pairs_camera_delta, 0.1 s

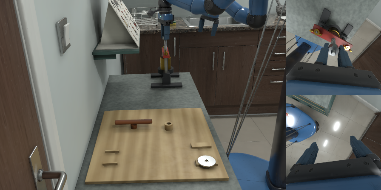R 388 -385 1764, -11 90 42, -58 -40 71, 94. L 120 -314 1559, 4 91 40, -30 -37 88, 29. Base. Camera 1408, -4 -91 -40

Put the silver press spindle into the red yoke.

R: position x=+0 y=+0 z=+0 | L: position x=+1 y=+1 z=+0 rotation rx=+1.1 ry=+25.1 rz=+11.1 grip=-8 | base forward=+0 left=+0 turn_left=+0.0
